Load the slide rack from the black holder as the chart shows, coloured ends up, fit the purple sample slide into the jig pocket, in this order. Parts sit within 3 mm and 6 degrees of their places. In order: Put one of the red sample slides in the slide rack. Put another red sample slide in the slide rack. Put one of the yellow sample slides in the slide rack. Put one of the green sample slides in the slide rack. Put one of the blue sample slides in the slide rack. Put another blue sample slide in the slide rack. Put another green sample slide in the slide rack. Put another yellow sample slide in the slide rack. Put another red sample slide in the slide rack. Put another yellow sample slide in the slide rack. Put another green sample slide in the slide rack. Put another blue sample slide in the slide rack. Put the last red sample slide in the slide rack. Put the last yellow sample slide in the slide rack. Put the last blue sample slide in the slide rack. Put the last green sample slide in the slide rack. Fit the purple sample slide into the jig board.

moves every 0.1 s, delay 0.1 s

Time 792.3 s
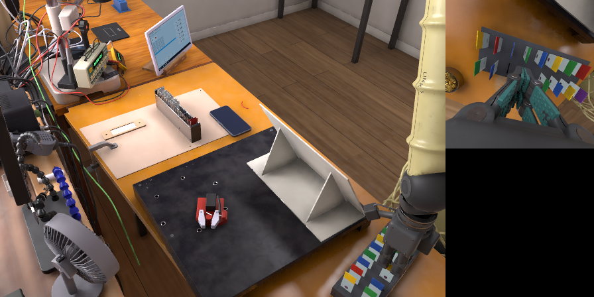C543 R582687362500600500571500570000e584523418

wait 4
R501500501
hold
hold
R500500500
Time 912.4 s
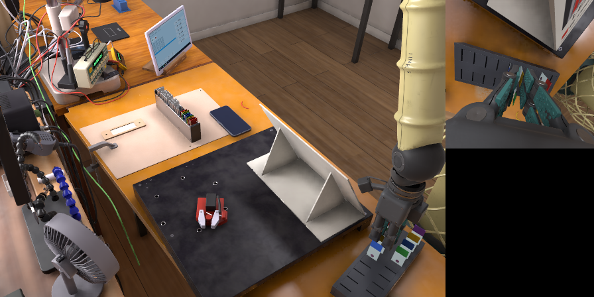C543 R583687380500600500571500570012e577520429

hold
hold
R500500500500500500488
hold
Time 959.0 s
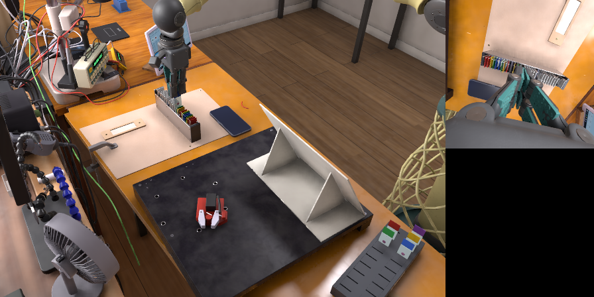C543 R463675503500600500443500582000e550582579

R500512500
R500514500
R501513499
R501511499
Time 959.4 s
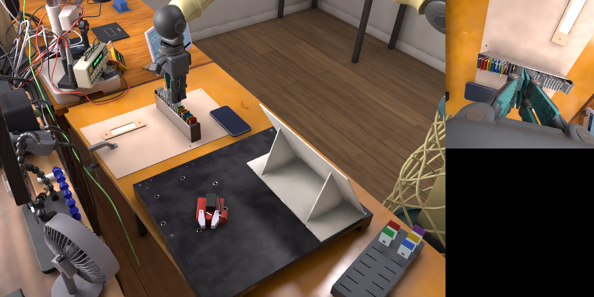C543 R463680502500600500443500582000e549583578

R501509500
R501507500
R501506500
hold
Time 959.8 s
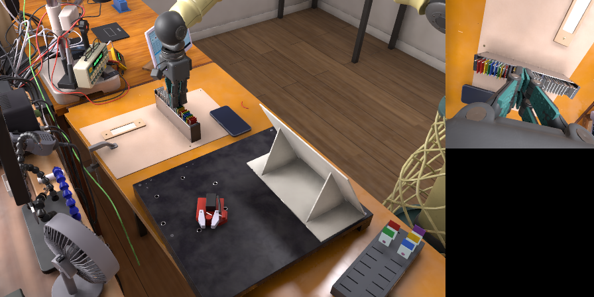C543 R463684502500600500443500582000e548584577

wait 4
R501499499
hold
hold
hold
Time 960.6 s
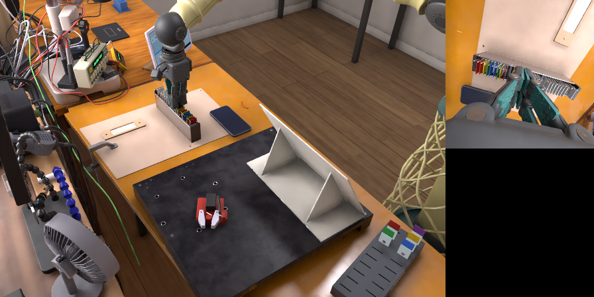C543 R463684502500600500443500582000e548584577

R501499499500500500514
R501499499500500500506
hold
hold
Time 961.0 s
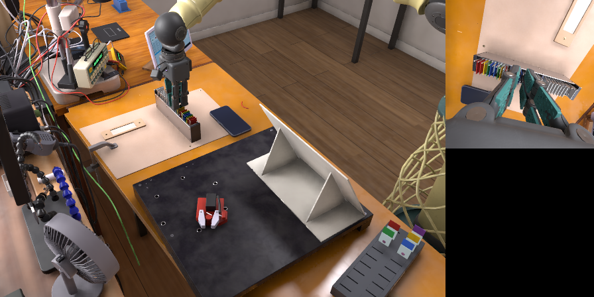C543 R463684502500600500443500582012e548584576

hold
hold
R501495500
R501490500
R501483500
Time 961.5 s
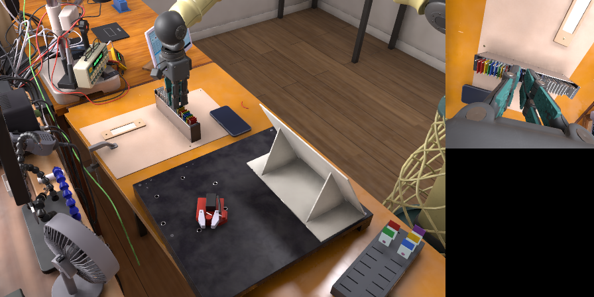C543 R463683502500600500443500582012e548583577

R502476499e505502507
R503472494
R506473488500502500500
R511476477501503500500
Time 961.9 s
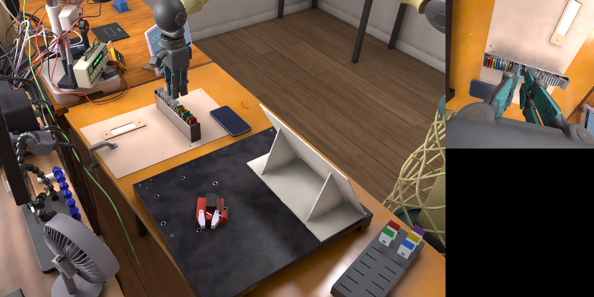C543 R464673501500600499443500582012e550583579

R515479467501504500500
R520484459500505500500e493482484
R524488454500505500500
R524490452500506500500e490482478
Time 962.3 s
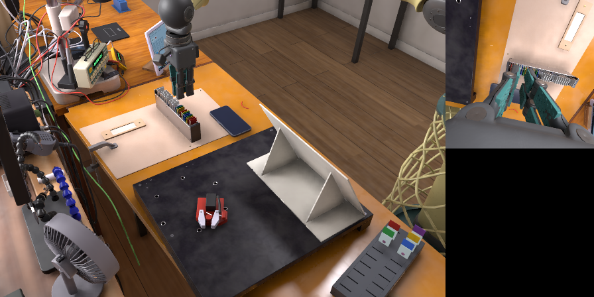C543 R470665487500600500449500586012e548574573

R523491451500507500500
R521494452499508500500
R520495452499509500500e489484471
R520496454499509499500
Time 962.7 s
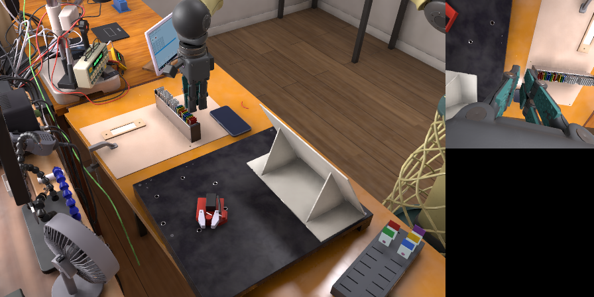C543 R480661465499600501459499591012e543563561

R519497456499509499500e491485469
R519498458499510500500
R521498456499510500500e492484465
R523495453499510500500
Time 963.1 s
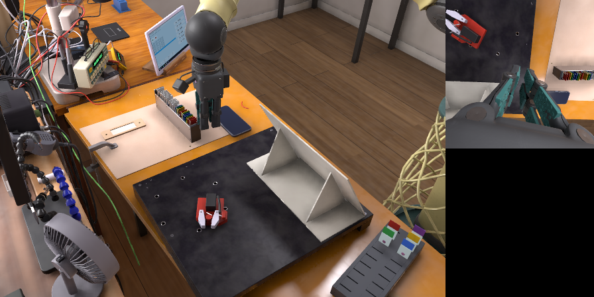C543 R489660446499600501472499596012e539554545

R524496451499511500500
R523497452499511500500e495485459
R523498454499511499500
R522500456499512499500e497488459
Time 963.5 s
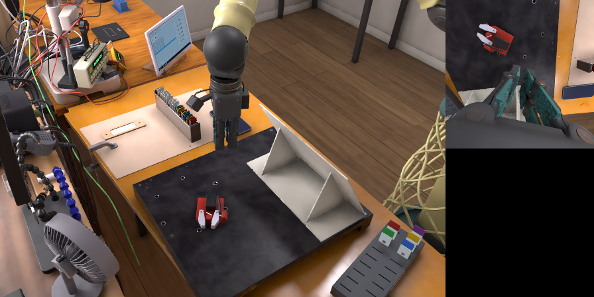C543 R499659425499600501488499599012e536547527

R523499455499512500500
R526500454499511500500e500489457
R527501454500511500500e501491455
R525503455500512500500
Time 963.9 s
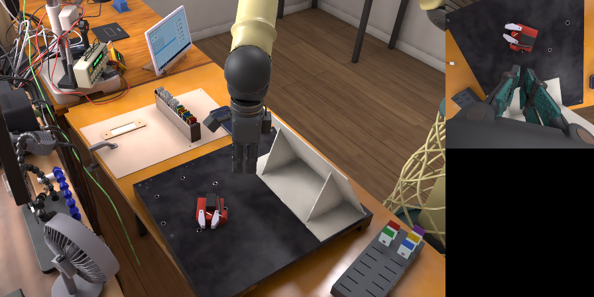C543 R509659405500600500506500600012e536541508

R524501454499512500500e505492454
R525500453499511500500
R525500453499511500500e507495454
R525501454499511500500
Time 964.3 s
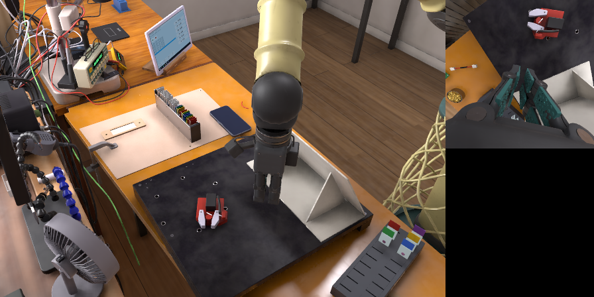C543 R520660385500600500523500597012e538537486

R524501455499511500500e510498456
R527501457500511500500
R531502460500511500500e514497459
R535503468499510500500
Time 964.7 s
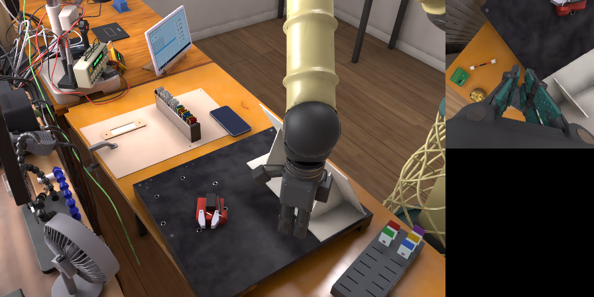C543 R531660365500600501539499592012e543535466

R538504477499509500500e516492472
R541504489499508500500
R544505501500508500500e518485487
R545505514500509500500
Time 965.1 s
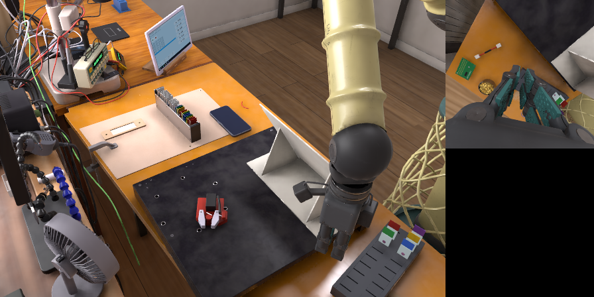C543 R548662357500600500552500586012e550532453

R544504524499509500500e520477500
R542503530499508500500
R540503533500507499500e520478505
R538503533501507499500e520480505
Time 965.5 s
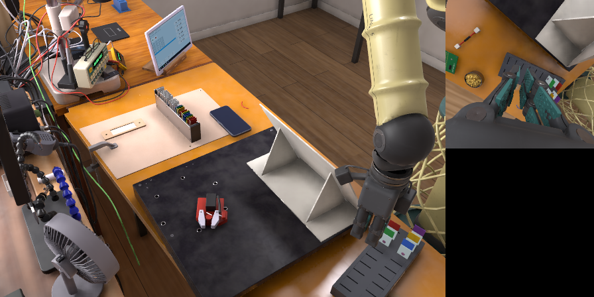C543 R567664368499600499562501578012e560522451

R537503533501506499500
R536506533500505500500e523481499
R536510530500505500500
R531516525501504499500e533486479
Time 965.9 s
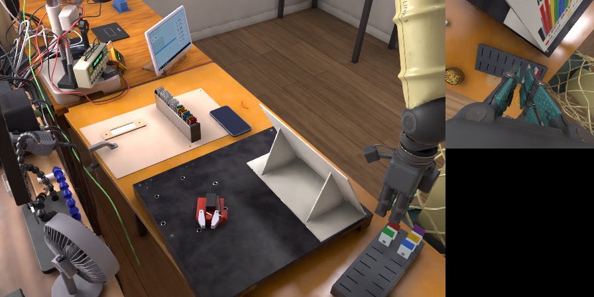C543 R584667382499600499569501572012e570512451

R524521519501502499500e540489467
R515525511e534498463
R507527504
R501525502
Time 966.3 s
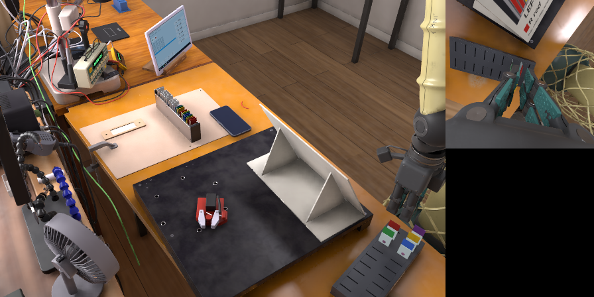C543 R593676389499600500571500570012e586508438

R499520501
R500515500
R501512500
R499510499
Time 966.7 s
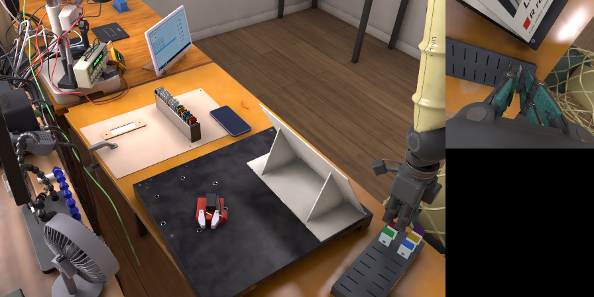C543 R592684389500600500571500570012e588513428

R498508499
R499505499e499503495
hold
R500500500
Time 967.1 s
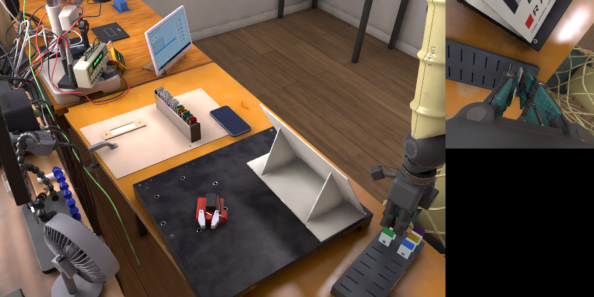C543 R592688389500600500571500570012e588516425

hold
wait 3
R500500501
hold
hold
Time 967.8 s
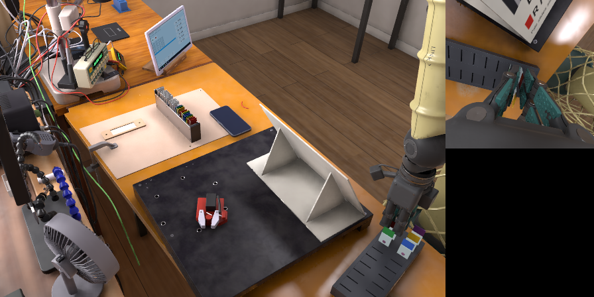C543 R592688389500600500571500570012e588516425

hold
R500500499500500500488
hold
R500499500
hold
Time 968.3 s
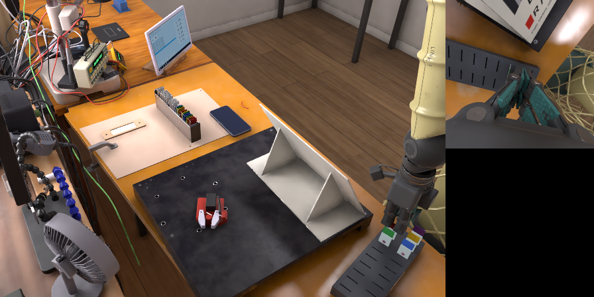C543 R592688389500600500571500570000e588516424

hold
hold
R500496500
R500491500
R500487500
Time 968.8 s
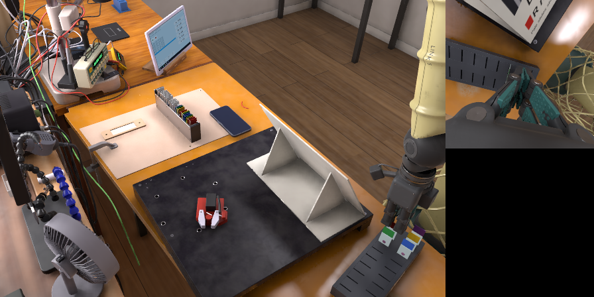C543 R592687389500600500571500570000e588515425

R500486500e496492515
R500485500
R500482500e496490520
R501476501e495487526
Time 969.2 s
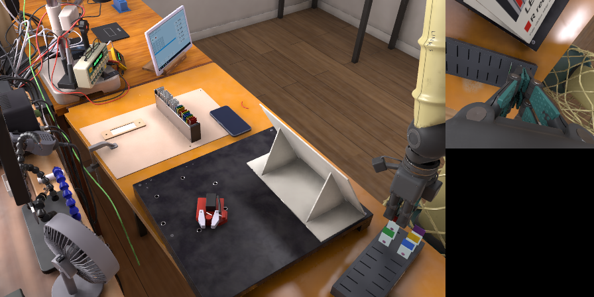C543 R592681389500600500571500571000e587511432

R501470501e494485532
R501464500e494484538
R499462498e494485540
R494466494500499500500e490491535
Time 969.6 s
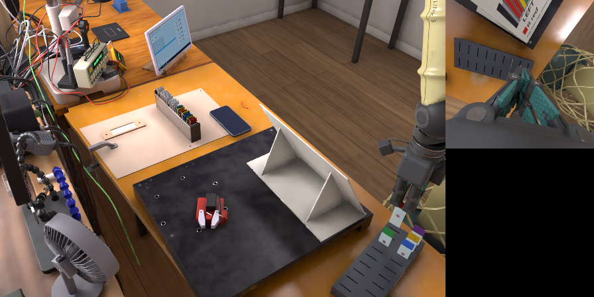C543 R592668389500600500571500570000e586505445

R487473488500498500500
R479481481500497500500
R472487475501496500500e477512507
R466493470500495500500
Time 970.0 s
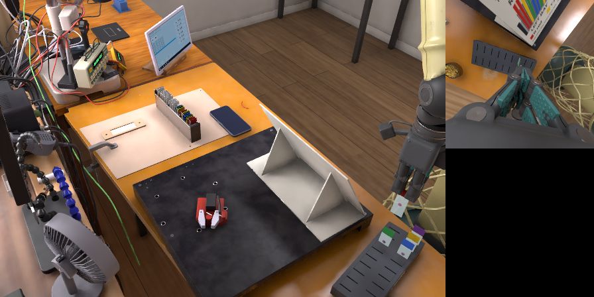C543 R587656384500600500569501572000e581503457

R463498467500494500500e474521494
R462500467500493500500
R461500468500492501500e476522492
R459499469499492501500
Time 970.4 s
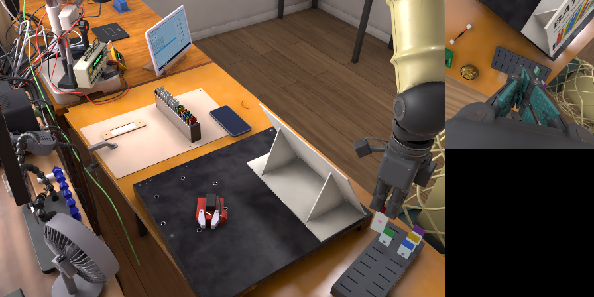C543 R571654371501600501562499578000e569512456

R458500471499492501500e477524493
R457501476499491501500
R457501484499491501500
R458500498499491500500e478518510
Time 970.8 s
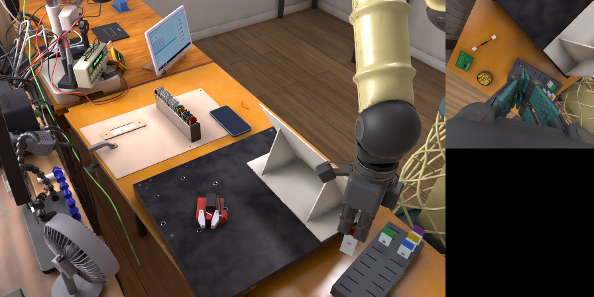C543 R552654359500600501552500586000e558522453

R459500511500491500500
R461501523500490501500e480511528
R465500532500490501500
R469498540500489501500e484505542
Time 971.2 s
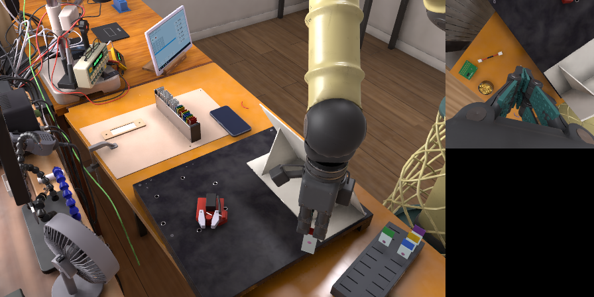C543 R534654362500600500539500592000e549529461

R473498545500488500500
R475499546500489500500
R476499545501489500500e490505546
R476498545501488500500
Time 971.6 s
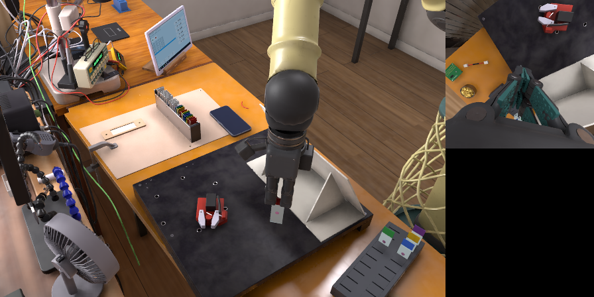C543 R522654381500600499523501597000e543531480

R476498545501488500500e492508547
R476498545501488500500
R475498545501489500500e496510545
R477498544500489500500
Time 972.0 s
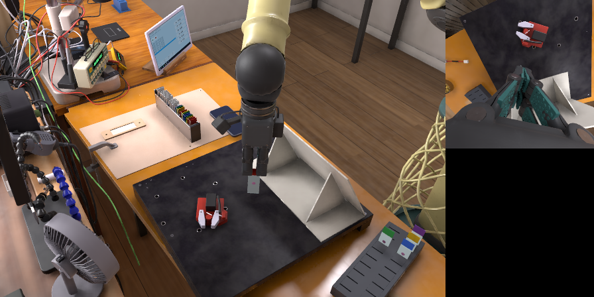C543 R511653401500600500505500600000e539535501

R477499545500488500500e499512545
R477499545501488501500e499513544
R476499545501489501500
R476499545501489500500e503515541
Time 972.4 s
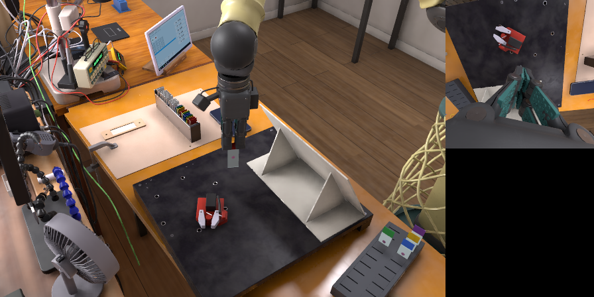C543 R501653421500600499487501599000e539540522

R477499546501489500500
R478500548501490500500e506517542
R479499548501490500500
R479500547501491501500e508519539
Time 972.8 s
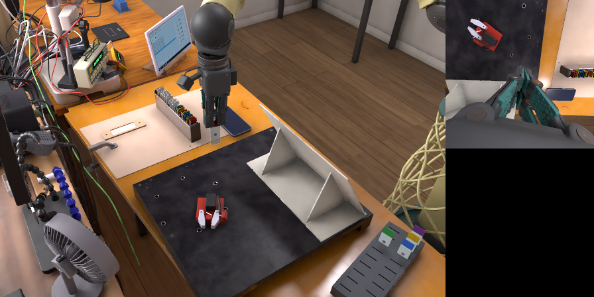C543 R491653441500600499471501596000e541548540

R478499546501491501500
R478499546501491500500e509520534
R479498545501492500500
R478499547501493500500e510521532
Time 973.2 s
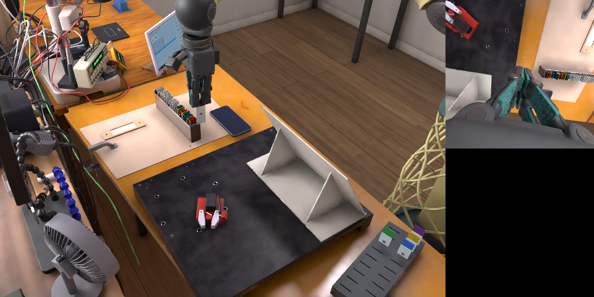C543 R481653462500600499457501591000e545556557

R478499547501493500500
R478500547501493500500
R479501546501494501500e510523525
R480503544501495501500
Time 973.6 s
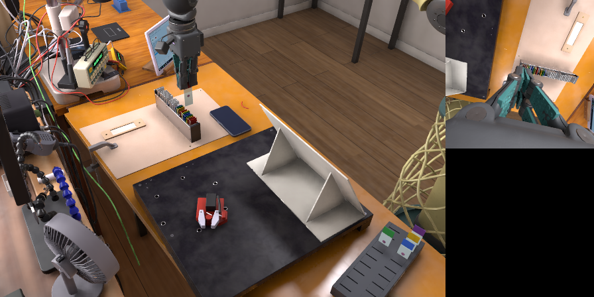C543 R472653483501600499448501585000e549566570

R482507541501496500500
R484512532e503517512
R488518521
R494520512
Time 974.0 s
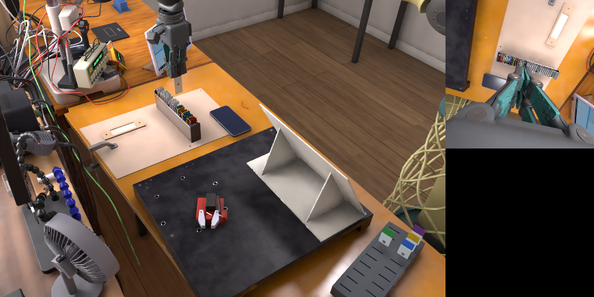C543 R464656500501600499443501582000e552576579

R498518504
R502513500500500501500
R503509498
R503506497
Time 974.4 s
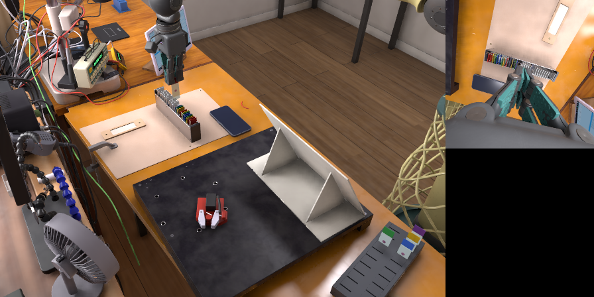C543 R462665505501600500443501582000e552578579

R502505497
R502503497
hold
hold
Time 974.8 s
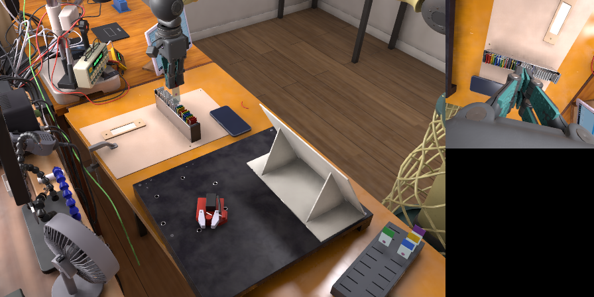C543 R462668504500600500443500582000e551578579

hold
hold
hold
R500501500
